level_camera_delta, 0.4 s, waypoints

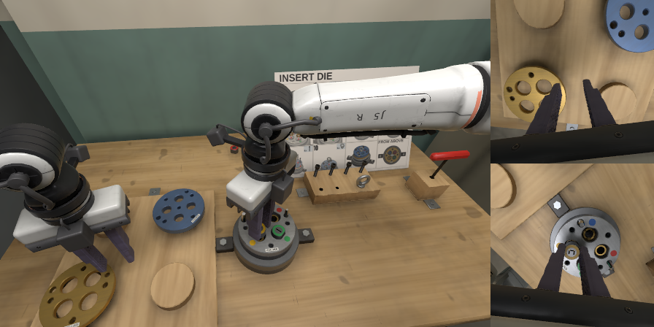R 29 407 250, 0 100 0, 62 0 79, 24. L -247 431 195, 0 100 0, 93 0 37, 38. Base. Camera 501, 0 68 73, 100 0 0

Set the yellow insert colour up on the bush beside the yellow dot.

R500504499500500500476 L500500500
